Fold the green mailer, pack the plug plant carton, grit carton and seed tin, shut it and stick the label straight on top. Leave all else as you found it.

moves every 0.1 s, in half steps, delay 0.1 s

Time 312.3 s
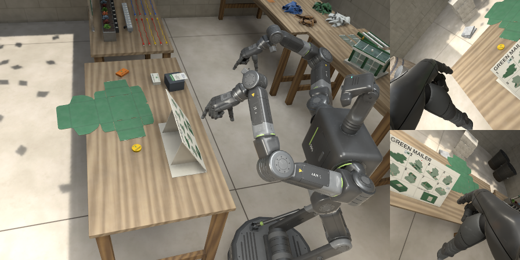C544 R590716594500600500400500506072t515488623i515605624m506543574r490540566l479539560e688698592 L539703482500600500600500494071t515512623i515395624m506457574r490460566l479461560e577693412

B504556420
B505558418
B505559416
B505560415
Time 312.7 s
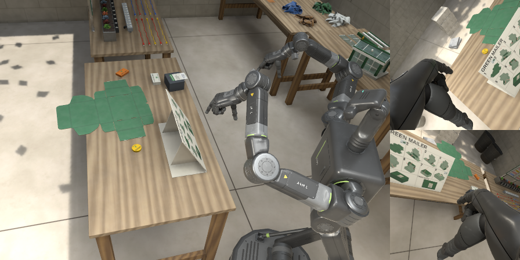C544 R619716583500600500404500529072t515488623i515605624m506543574r490540566l479539560e714698559 L544702487500600500596500471071t515512623i515395624m506457574r490460566l479461560e564693410

B505562412
B505561414
B505561413
B505561413
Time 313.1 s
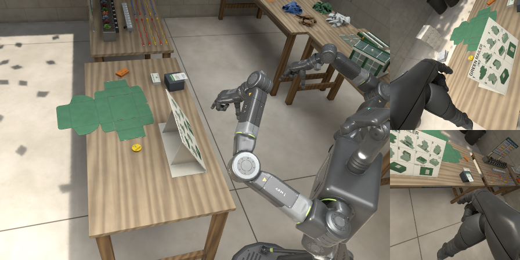C544 R646716566500600500415500552072t515488623i515605624m506543574r490540566l479539560e732698517 L549703491500600500585500448071t515512623i515395624m506457574r490460566l479461560e549693411

B505560414
B504559416
B504557418
B504555422
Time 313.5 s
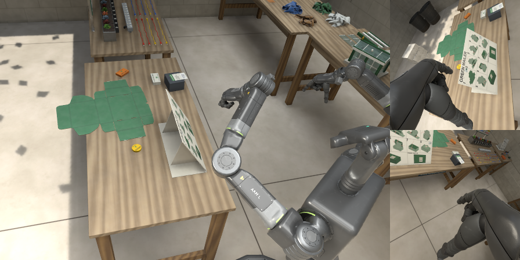C544 R668716542500600500430500572072t515488623i515605624m506543574r490540566l479539560e739698474 L555703494500600500570500428071t515512623i515395624m506457574r490460566l479461560e536693417

B504552426
B503549431
B503546434
B503542440
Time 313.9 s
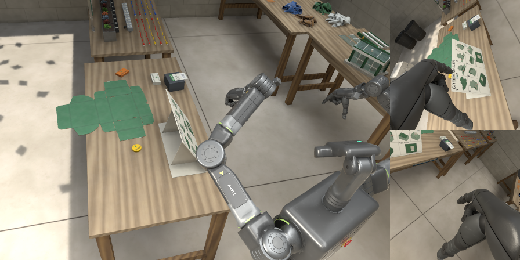C544 R681716518500600500447500585072t515488623i515605624m506543574r490540566l479539560e736698438 L560703495500600500553500415071t515512623i515395624m506457574r490460566l479461560e526693424

B502539444
B501534451
B501530457
B501525464
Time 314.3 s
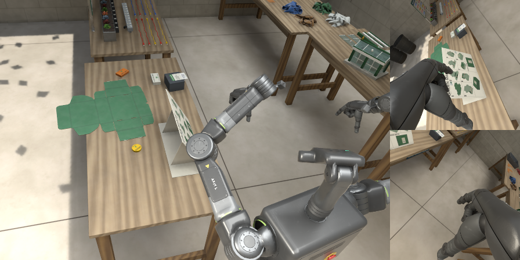C544 R687716499500600500461500592072t515488623i515605624m506543574r490540566l479539560e730698412 L564703495500600500539500408071t515512623i515395624m506457574r490460566l479461560e520693430

B501521470
B500516478
B500511485
B500506492
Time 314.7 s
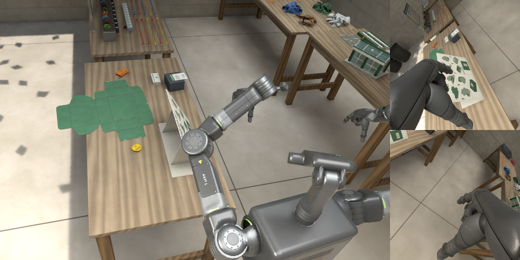C544 R689716489500600500469500595072t515488623i515605624m506543574r490540566l479539560e726698400 L567703495500600500531500405071t515512623i515395624m506457574r490460566l479461560e517693433

B500503497
B500506500
B500514500
B500522500
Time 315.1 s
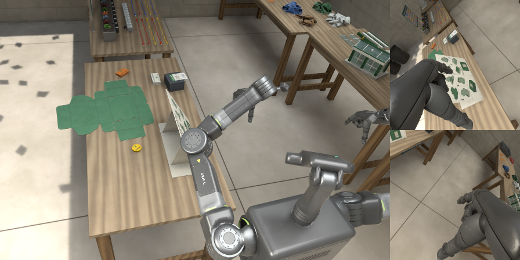C544 R689717488500600500470500595072t515488623i515605624m506543574r490540566l479539560e723698399 L567703495500600500530500405071t515512623i515395624m506457574r490460566l479461560e514693432

B500529500
B500537500
B500544499
R498498499 B500550499
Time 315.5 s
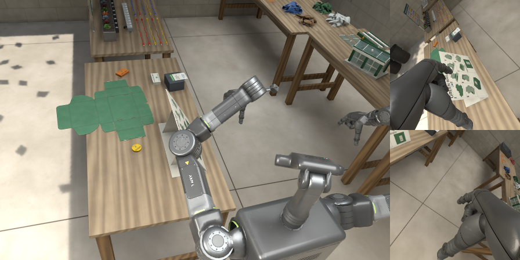C544 R675716484500600500470500595072t515488623i515605624m506543574r490540566l479539560e709698394 L553703491500600500530500405071t515512623i515395624m506457574r490460566l479461560e499693428

B500554499
B500558499
B500564499
B500568500
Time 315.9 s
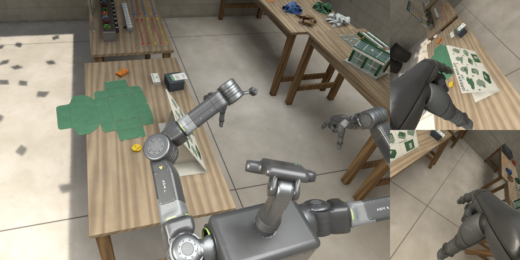C544 R654717476500600500470500595072t515488623i515605624m506543574r490540566l479539560e686698387 L532703484500600500530500405071t515512623i515395624m506457574r490460566l479461560e477693421

B500571500
B500572499
B500574499
B500575499
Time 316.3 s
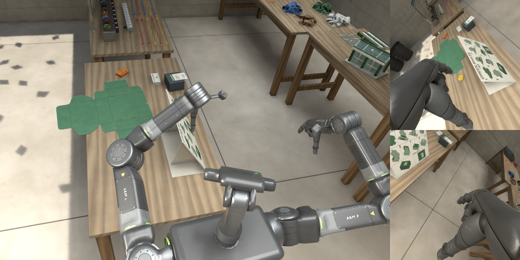C544 R625716467500600500470500595072t515488623i515605624m506543574r490540566l479539560e657698377 L502703475500600500530500405071t515512623i515395624m506457574r490460566l479461560e448693412

B500574499
B501573499
B501572499
B500569499
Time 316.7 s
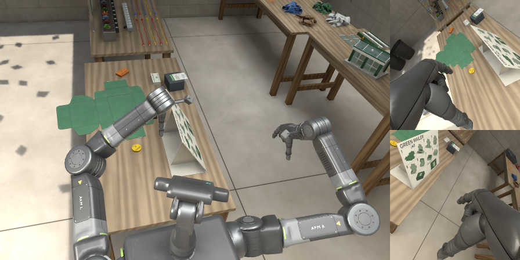C544 R596716458500600500471500596072t515488623i515605624m506543574r490540566l479539560e627698368 L473703466500600500530500404071t515512623i515395624m506457574r490460566l479461560e418693403

B500565499
B500563499
B500557499
B500552500
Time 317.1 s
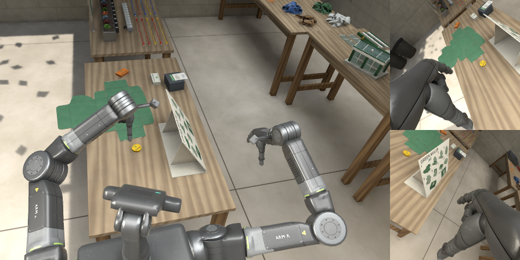C544 R570716450500600500471500596072t515488623i515605624m506543574r490540566l479539560e602698360 L447703458500600500529500404071t515512623i515395624m506457574r490460566l479461560e394693396

B500546500
B500540500
B500533499
B500526499
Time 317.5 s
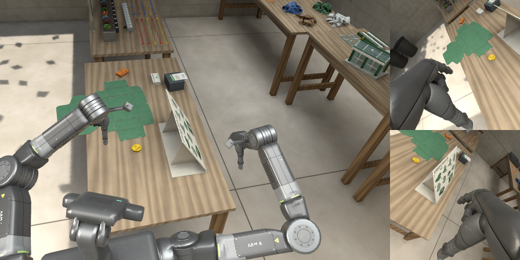C544 R552716444500600500471500596072t515488623i515605624m506543574r490540566l479539560e585698355 L429703452500600500529500404071t515512623i515395624m506457574r490460566l479461560e377693391

B500518500
B500512500
hold
B500503495
